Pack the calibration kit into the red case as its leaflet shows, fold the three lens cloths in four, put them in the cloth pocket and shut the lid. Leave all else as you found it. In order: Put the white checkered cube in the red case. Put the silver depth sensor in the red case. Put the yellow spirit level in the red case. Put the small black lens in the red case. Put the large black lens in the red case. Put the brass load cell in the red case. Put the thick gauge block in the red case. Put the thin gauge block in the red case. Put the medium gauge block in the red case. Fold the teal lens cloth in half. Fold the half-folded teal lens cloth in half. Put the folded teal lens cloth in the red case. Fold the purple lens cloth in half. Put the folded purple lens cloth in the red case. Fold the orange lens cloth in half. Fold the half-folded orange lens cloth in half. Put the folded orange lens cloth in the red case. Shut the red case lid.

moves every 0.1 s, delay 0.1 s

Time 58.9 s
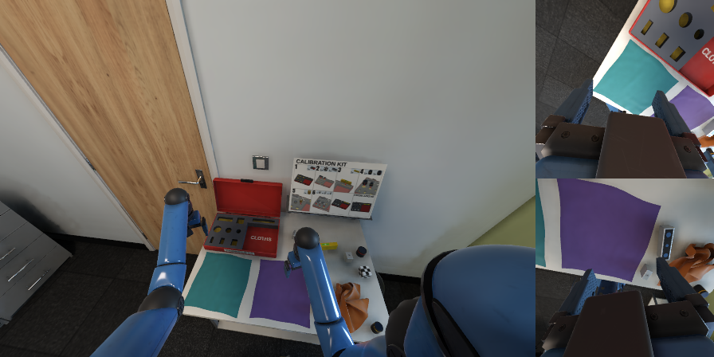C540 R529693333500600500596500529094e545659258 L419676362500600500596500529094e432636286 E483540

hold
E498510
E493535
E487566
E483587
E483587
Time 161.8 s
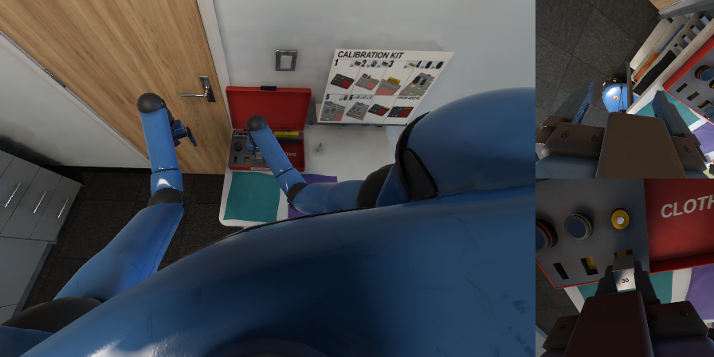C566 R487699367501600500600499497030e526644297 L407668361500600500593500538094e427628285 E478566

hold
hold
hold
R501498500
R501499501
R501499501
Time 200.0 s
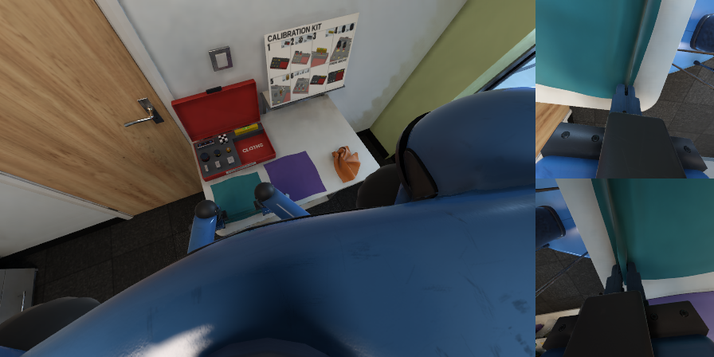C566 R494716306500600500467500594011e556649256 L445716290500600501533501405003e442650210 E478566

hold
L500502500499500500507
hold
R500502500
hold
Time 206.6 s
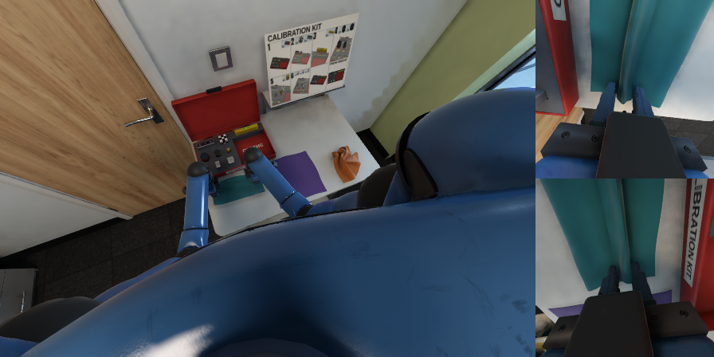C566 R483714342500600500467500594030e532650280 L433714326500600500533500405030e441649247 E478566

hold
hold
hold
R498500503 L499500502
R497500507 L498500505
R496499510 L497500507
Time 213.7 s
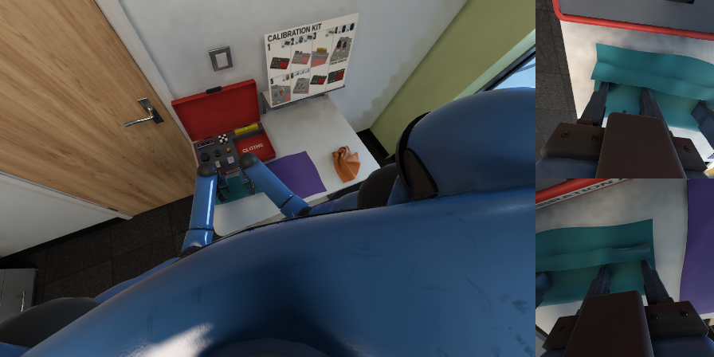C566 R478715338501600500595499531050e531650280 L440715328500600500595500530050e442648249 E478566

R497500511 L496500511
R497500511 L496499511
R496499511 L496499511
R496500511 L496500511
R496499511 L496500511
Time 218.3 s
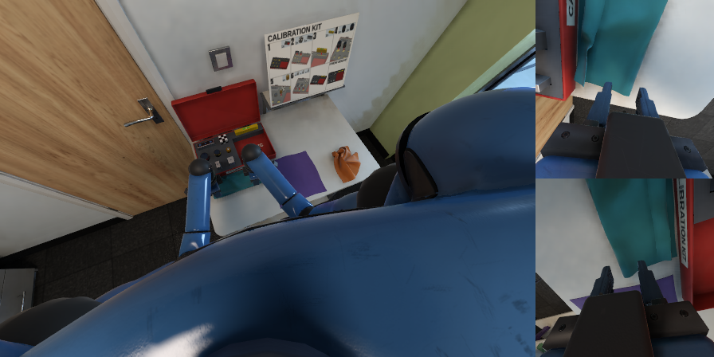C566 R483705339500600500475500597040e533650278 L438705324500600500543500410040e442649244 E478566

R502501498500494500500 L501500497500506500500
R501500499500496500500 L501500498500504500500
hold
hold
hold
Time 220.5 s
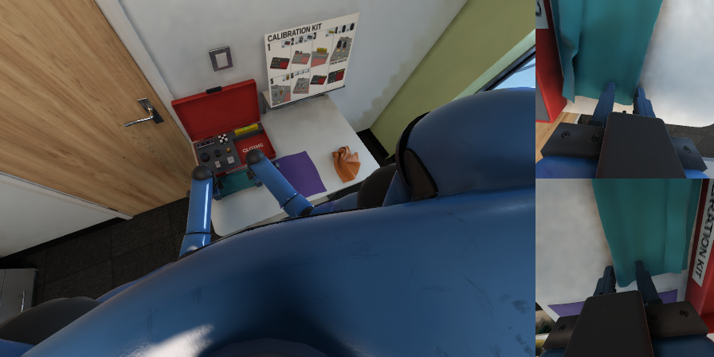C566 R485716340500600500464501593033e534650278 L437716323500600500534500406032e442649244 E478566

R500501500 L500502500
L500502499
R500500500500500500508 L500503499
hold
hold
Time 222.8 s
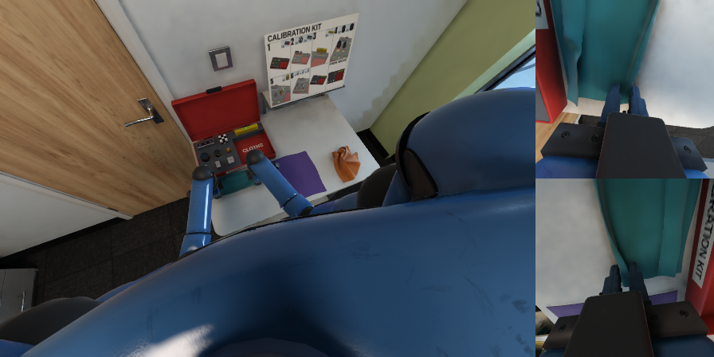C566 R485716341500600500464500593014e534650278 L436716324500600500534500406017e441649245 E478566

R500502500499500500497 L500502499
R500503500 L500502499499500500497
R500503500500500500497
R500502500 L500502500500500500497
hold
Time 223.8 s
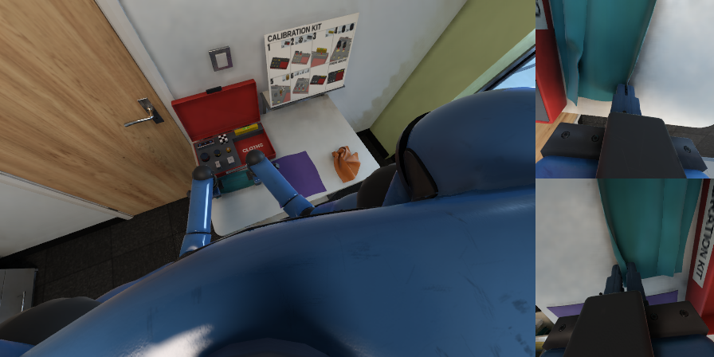C566 R485716341500600500464500593011e534650278 L437716324500600500534500406002e441649244 E478566

L500502500
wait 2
R500497501499500500497 L499497500
R500492502 L499492500
R500485503 L499486501
R500480502 L499480502
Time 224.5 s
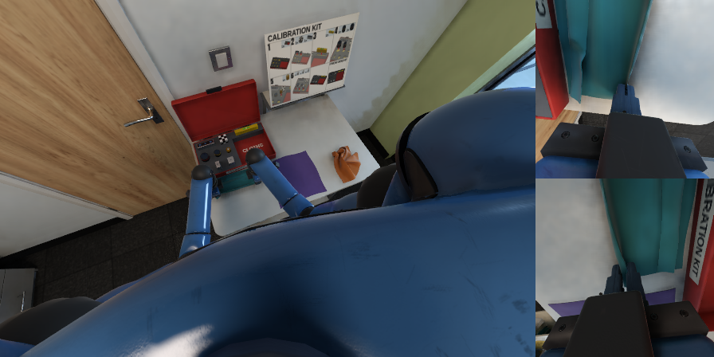C566 R485712341499600499464500593010e534650278 L437712323500600500534500406002e442649243 E478566

R499475502 L499476502500499500500
R499473503500500499500 L499473502
R499473504 L499472503
R498473504 L498473503
R498472504 L498473503
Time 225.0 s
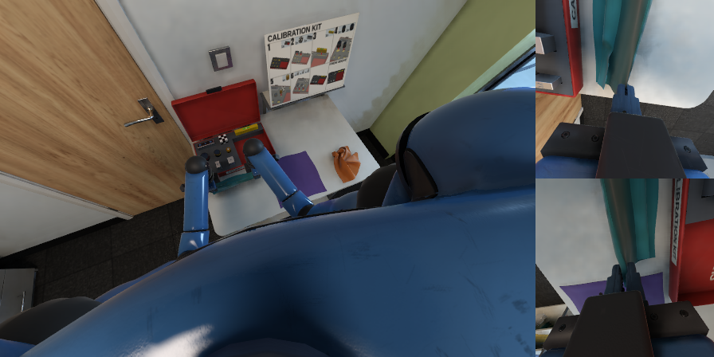C566 R484698343500600500464500593010e532650280 L436698325500600500535500406002e441649246 E478566

R499473504 L499473503
R499476503 L499476502499499500500
R499478503 L499479501
R499483502 L499483502
R500488501 L499488501
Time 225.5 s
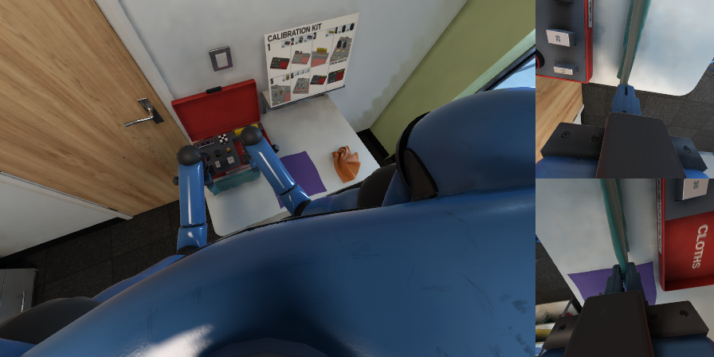C566 R483685345500600500464500593010e530649284 L435685326500600500536500407002e441648250 E478566

R500494501 L500494500
R500498501
L500500500
hold
hold
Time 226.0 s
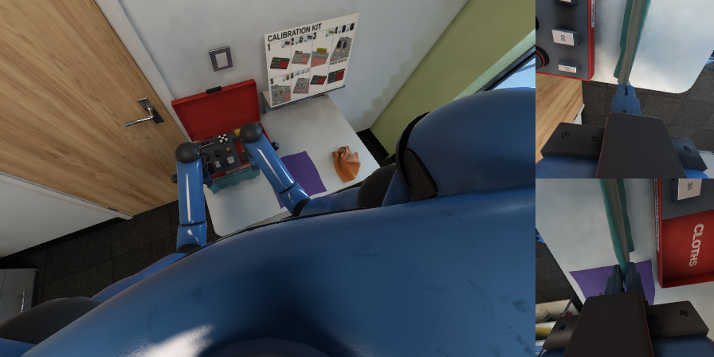C566 R483684345500600499464501593010e529648284 L435684326500600500536500407002e441648250 E478566

hold
hold
hold
hold
hold
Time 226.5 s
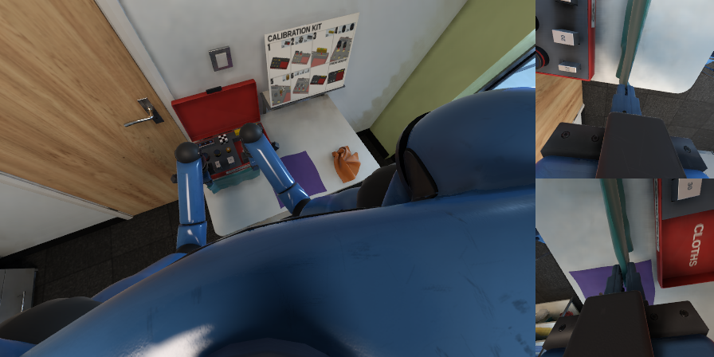C566 R483684345500600499464501593010e529648284 L435684326500600500536500407002e441648250 E478566

hold
hold
hold
hold
hold
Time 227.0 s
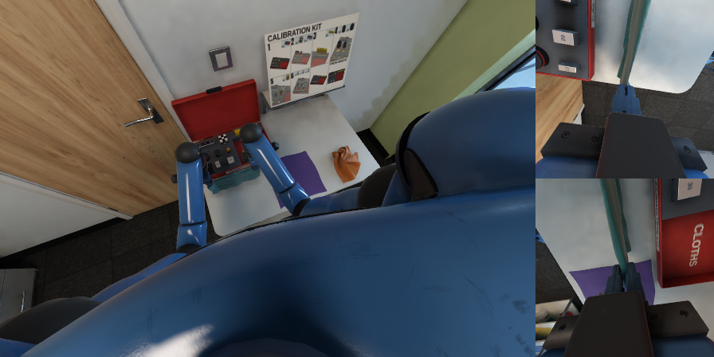C566 R483684345500600499464501593010e529648284 L435684326500600500536500407002e441648250 E478566

hold
hold
hold
hold
hold
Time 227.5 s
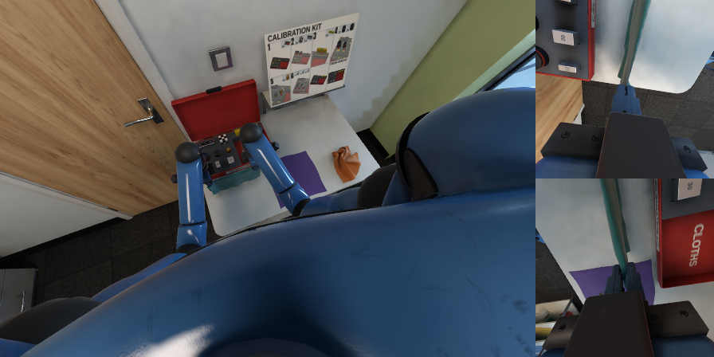C566 R483684345500600499464501593010e529648284 L435684326500600500536500407002e441648250 E478566

hold
hold
hold
hold
hold
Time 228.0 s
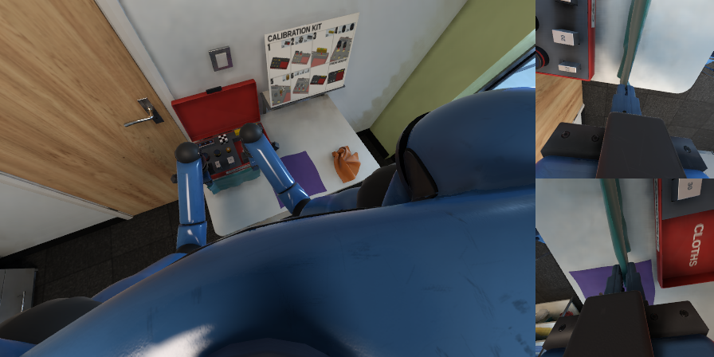C566 R483684345500600499464501593010e529648284 L435684326500600500536500407002e441648250 E478566

hold
R501502498 L501502498
R502504495 L502504495
R503505493 L502505493501500500500
R503506492501500500500 L503506492
R504508490 L504508490
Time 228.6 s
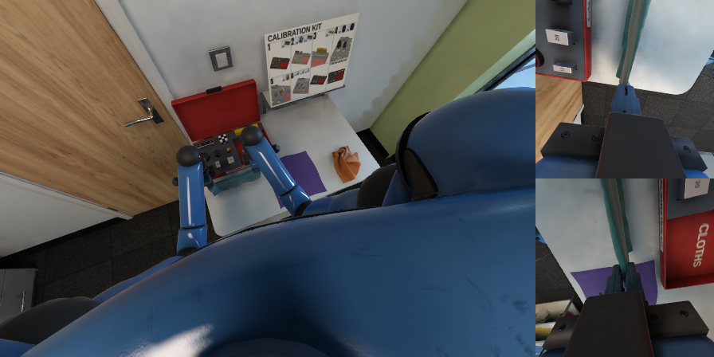C566 R484686342500600500464500593010e531649281 L436686324500600500536500407002e441649247 E478566

R505510488 L504510488
R506512486 L505512487
R506513485 L506514485
R506514484 L506514484
R506514484 L506513484
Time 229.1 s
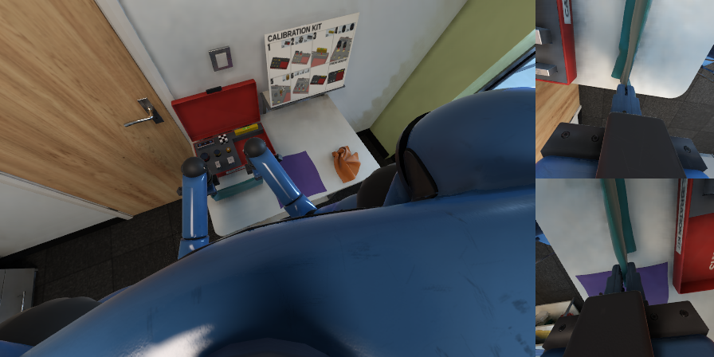C566 R487693334500600500464500593010e537651274 L439693316500600500536500407002e442650238 E478566

R507513484 L506513484
R507514484 L506514484
R507514484 L507514484
R507514484 L507514484
R506514485 L506514485
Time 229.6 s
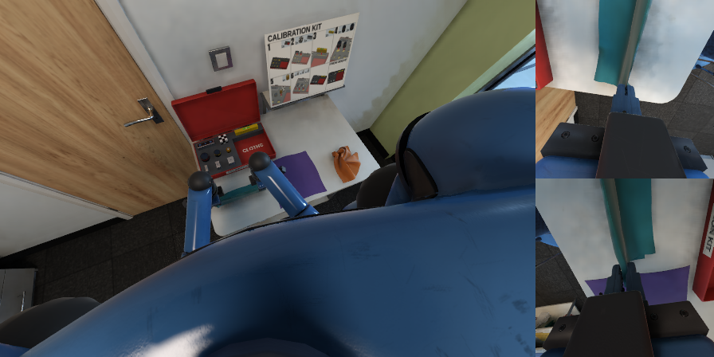C566 R491701326500600500464500593010e543651266 L443701307500600500536500407002e443651228 E478566

R506514484 L506514485
R506513484 L506514484
R506513485 L506513485
R506512486 L505512486
R505511488 L505511487
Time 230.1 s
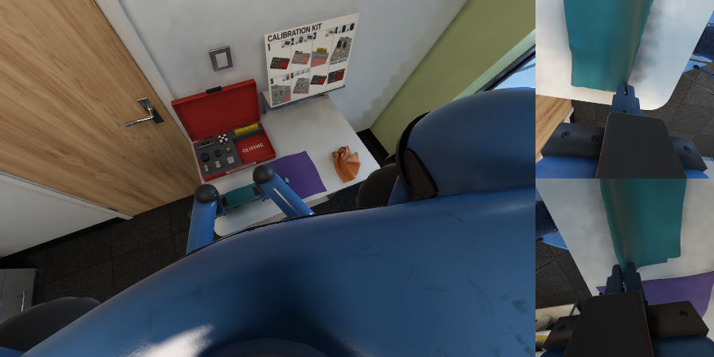C566 R494708317500600500464500593010e549651260 L446708299500600500536500407002e442651219 E478566

R504509490 L504509490
R504508491 L503508491
R503506493 L503506493
R502504495 L502504495
R501502497 L501502497
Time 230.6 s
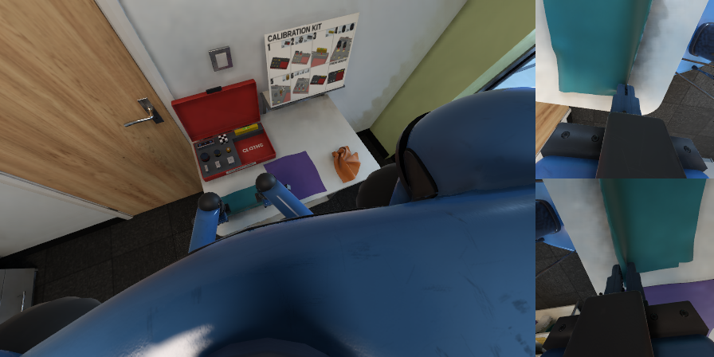C566 R496712313500600500464500593010e553650257 L448712295500600500536500407002e442650215 E478566

hold
hold
hold
R501500500500501500520 L500500500500500500528
hold
L500500500
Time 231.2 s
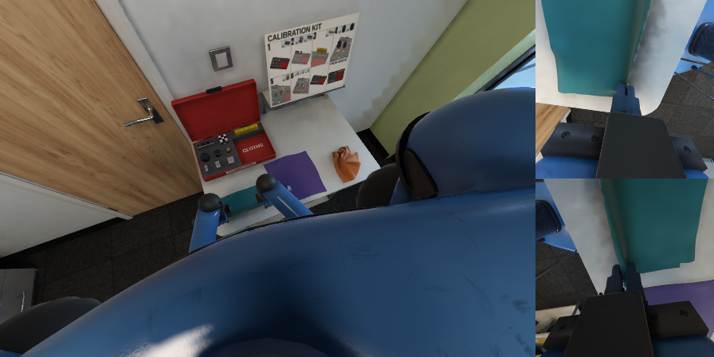C566 R496712313500600500465500594018e553650257 L448713295500600500536500407003e442650215 E478566

hold
hold
hold
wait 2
R501497495500500500530 L501499498
R503493491 L502498497
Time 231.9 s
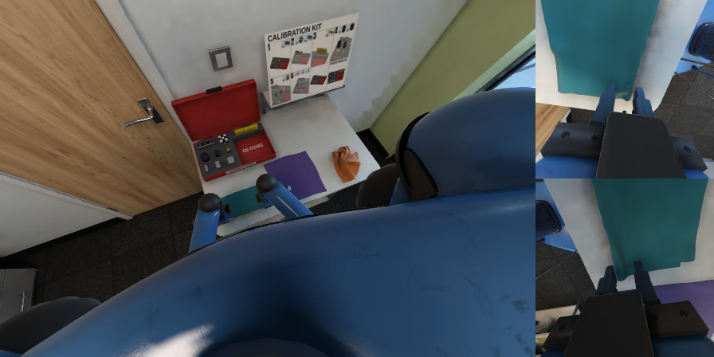C566 R496712313500600500465500594030e553650257 L448713295500600500536500407030e442650215 E478566

R503487493 L502497495
R501482496 L502496494
R495480499500501500500 L502494495
R490482501500503500500 L501492497
R491490502500507500500 L500490498
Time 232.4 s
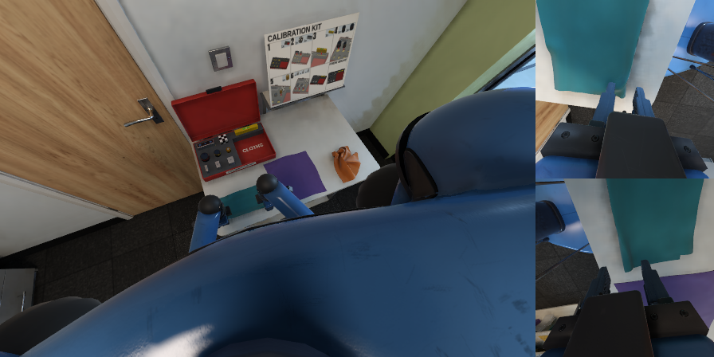C566 R496704310500600500466500594060e554650257 L449710292500600500536500407030e441650212 E478566

R494497502500512500500 L500488500
R494499501500516500500 L499487500
R493499501500517500500 L498486500
R492500501500518500500 L496486498
R490500501500518500500 L493487498
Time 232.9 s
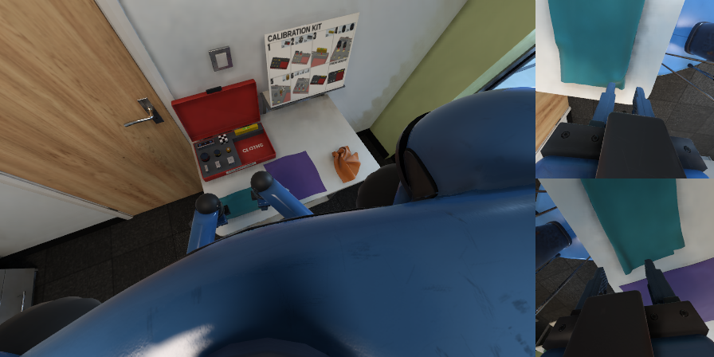C566 R492702311500600501492500600060e552650259 L448703292500600501536501407030e441650212 E478566

R488501501500518500500 L489490497
R488502502500518500500 L487493496
R488501502500518500500 L486494496
R488501502500518500500 L486496496
R488501501500518500500 L486497496
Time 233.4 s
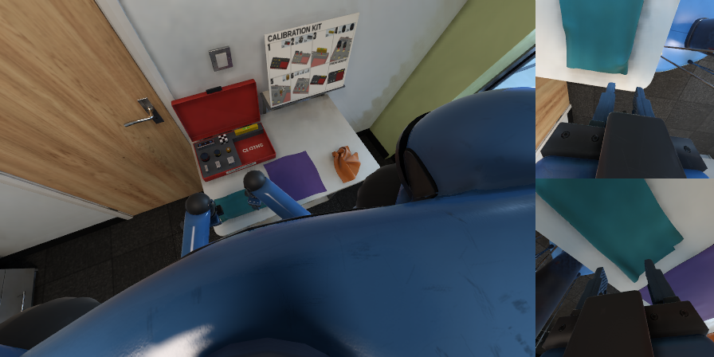C566 R485703312501600500527499596060e547651263 L442699290500600501536500407030e443650210 E478566

R488501501500518501500 L485497496
R489502502500518501500 L485497496
R488502502500518500500 L485496496
R488501502500518500500 L485496496
R488501502500518500500 L485497496
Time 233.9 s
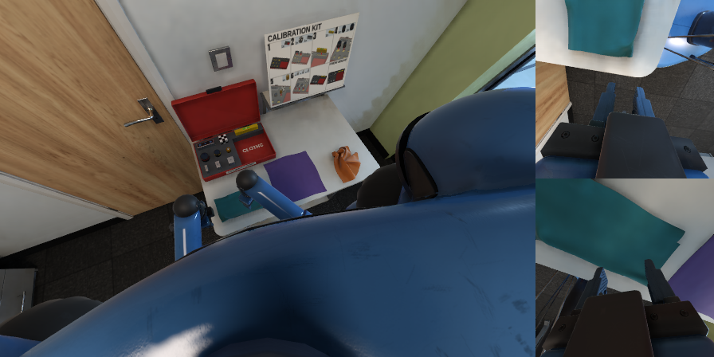C566 R479704312501600500555499583060e544651266 L434697288500600500536500407030e445649209 E478566

R488501502500518500500 L486497496
R489501501500517501500 L486497496
R490501501500516501500 L487497496
R491501501500515500500 L488497497
R492501501500513500500 L490498497
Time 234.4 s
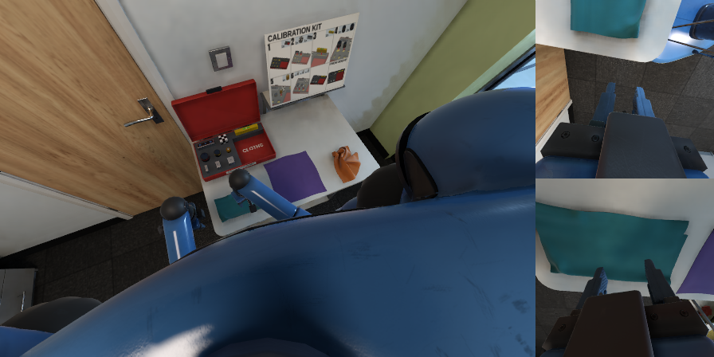C566 R473705313500600500580500560060e539651269 L427695286500600500536500407030e447649209 E478566

R492501501500511500500 L491498498
R493501501500510500500 L492498498
R495501501500509500500 L493498498
R496500501500507500500 L494498498
R496500500500505500500 L496499499
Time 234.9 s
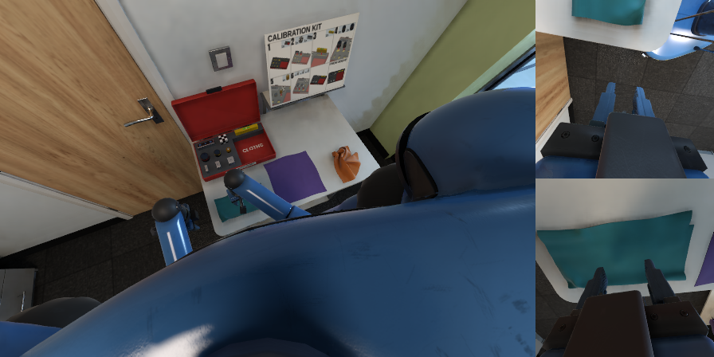C566 R469705314501600500592499540060e536651271 L421694284500600500536500407030e449650210 E478566

L498500500
L499500500
hold
hold
hold
R500505500
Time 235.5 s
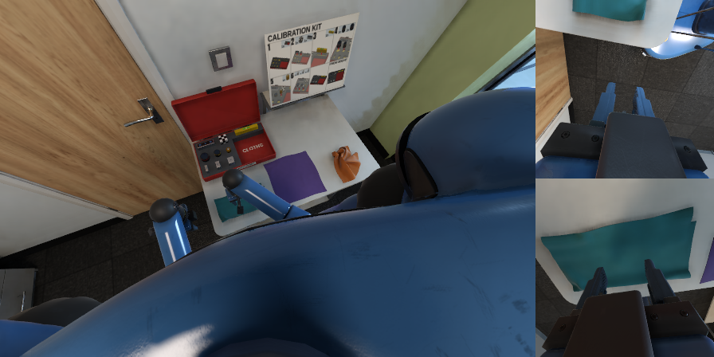C566 R468705314501600500593499537060e535651272 L420694284500600500536500407030e449650211 E478566

R499511500
R499515500
R499517499
R498516499
R498512499
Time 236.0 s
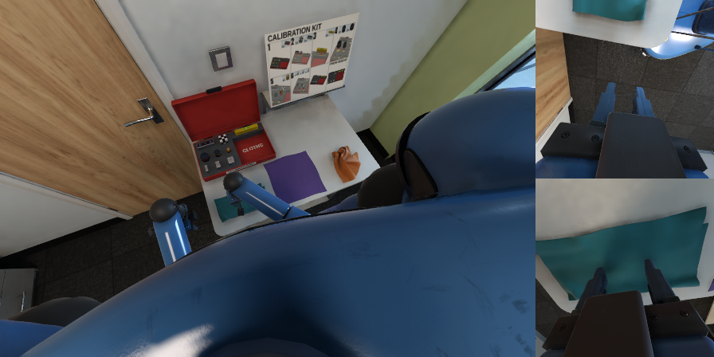C566 R467713314501600500593499537060e535651272 L420694284500600500536500407030e449650210 E478566

R500506500
R500502500
hold
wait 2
R500501500
R500502500
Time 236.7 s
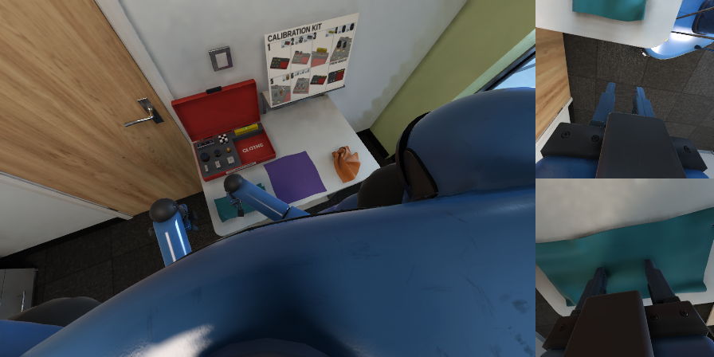C566 R467715314501600500593499537060e534651272 L420694284500600500536500407030e449650211 E478566

R500502500
R500502500
R501502500
R501502500
hold
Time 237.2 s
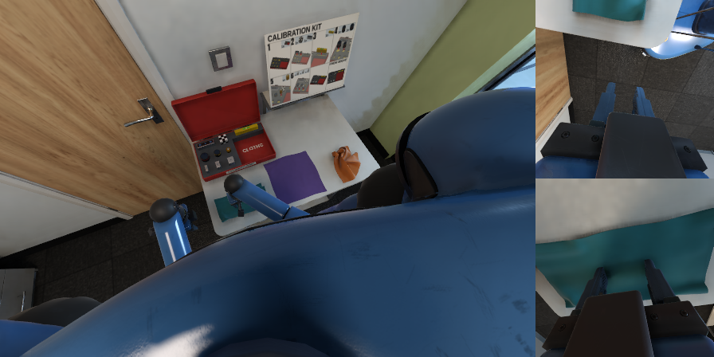C566 R467716314500600500593500537060e534651272 L420694284500600500536500407030e449650211 E478566

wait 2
R501503500500500500497
hold
R501502500
R500502500500500499497
hold
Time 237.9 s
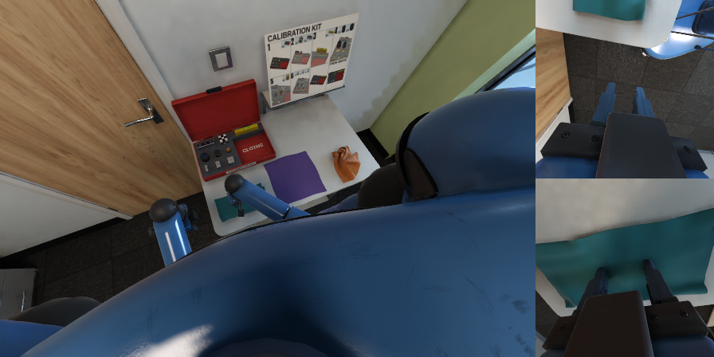C566 R467716314500600500593500537055e534651272 L420694284500600500536500407030e449650211 E478566

R501503500500500500497
hold
R501502500500500500497
hold
R501502500500500499497
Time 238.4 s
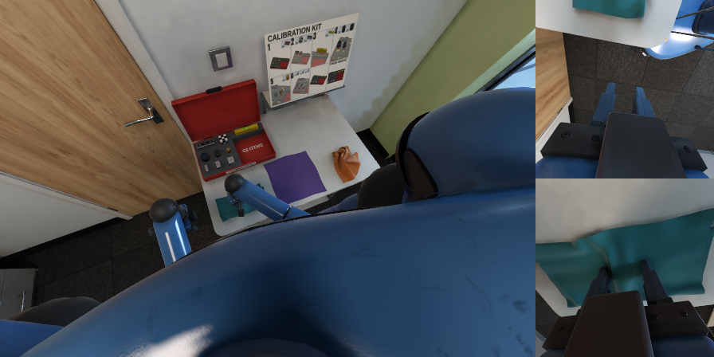C566 R467716314500600500593500537049e535651272 L420694284500600500536500407030e449650211 E478566

hold
R500502499500500500497
hold
R501502500500500500497
hold
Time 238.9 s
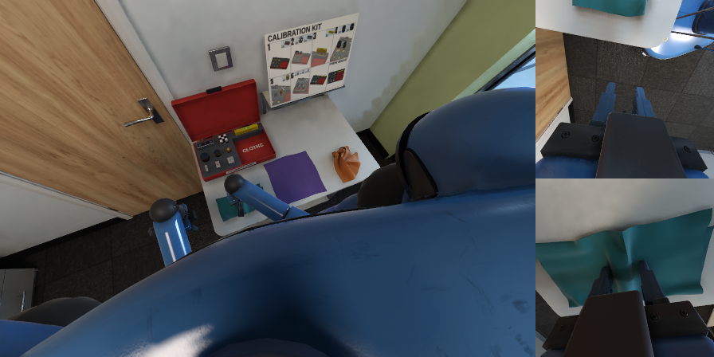C566 R467716314500600500593500537041e534651272 L420694284500600500536500407030e449650211 E478566

R501502499500500500497
hold
R500502500500500499497
hold
R501502500500500500497
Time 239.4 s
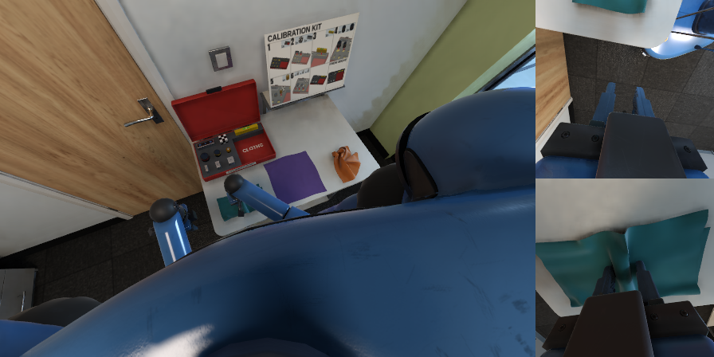C566 R467716314501600500593499537035e534651272 L420694284500600500536500407030e449650211 E478566

hold
R501502500500500500497
hold
R501502499500500500497
hold
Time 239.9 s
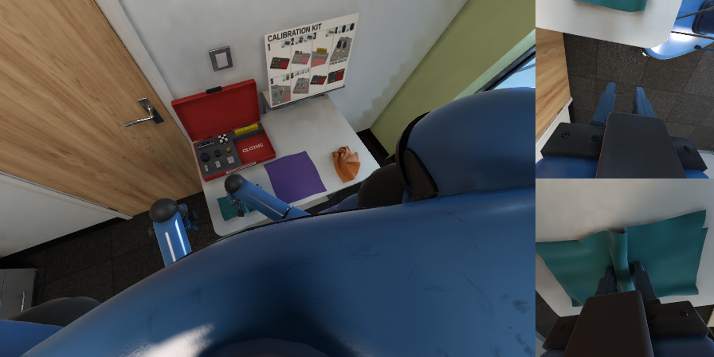C566 R467716314500600500593500537027e535651272 L420694284500600500536500407030e449650211 E478566

R500502500500500499497
hold
R501502499500500500497
hold
R501502500500500500497
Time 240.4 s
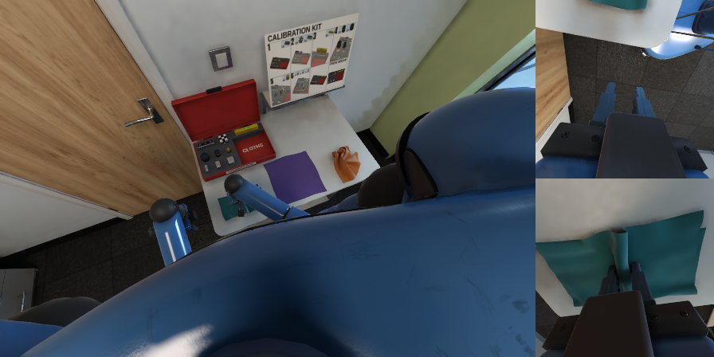C566 R467716314500600500593500537022e535651272 L420694284500600500536500407030e449650211 E478566

hold
R500502500500500500497
hold
R500502500500500500497
hold
